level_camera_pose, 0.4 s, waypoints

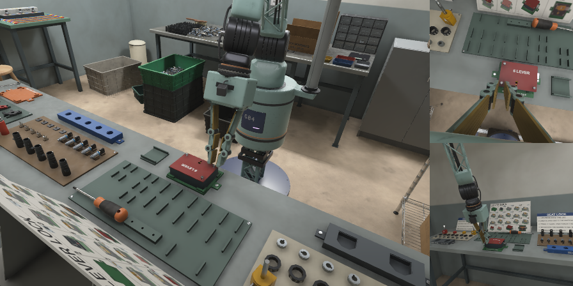R 28 469 620, -14 95 -29, -86 3 50, 16. Base. Camera 1386, 3 56 83, 100 -5 0
R507617405486595471414503550016 B500500500

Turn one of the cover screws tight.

R507615405486596474402491520016 B500501500
